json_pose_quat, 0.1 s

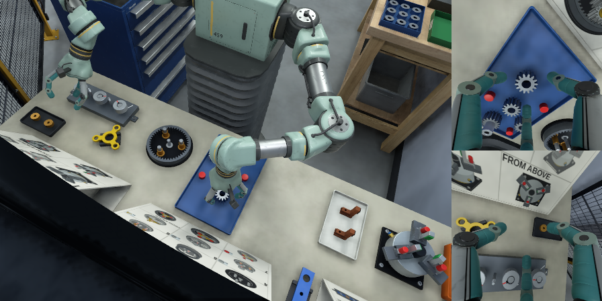R 523 -368 161, 56 -18 -81, -27 -96 3, 77, tips 0 -46 146, 40 23 146, -40 23 147. L 536 205 59, 0 0 -100, 95 -32 0, 77, tips 0 47 147, 40 -23 147, -40 -23 147. Base. Camera 886 322 896, -50 -18 -85, -44 89 7
{"right": {"position": [0.523, -0.368, 0.161], "rotation": [0.055, 0.943, -0.125, 0.303], "gripper": 0.077, "thumb": [0.000, -0.046, 0.146], "index": [0.040, 0.023, 0.146], "middle": [-0.040, 0.023, 0.147]}, "left": {"position": [0.536, 0.205, 0.059], "rotation": [0.001, -0.813, -0.582, 0.000], "gripper": 0.077, "thumb": [0.000, 0.047, 0.147], "index": [0.040, -0.023, 0.147], "middle": [-0.040, -0.023, 0.147]}, "base": [0.000, 0.000, 0.000]}

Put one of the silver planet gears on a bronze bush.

{"right": {"rotation": [0.054, 0.943, -0.125, 0.303], "thumb": [0.000, -0.047, 0.146], "middle": [-0.040, 0.024, 0.147]}, "left": {"position": [0.534, 0.205, 0.044], "gripper": 0.067, "thumb": [0.000, 0.042, 0.147], "index": [0.036, -0.021, 0.147], "middle": [-0.036, -0.021, 0.147]}}
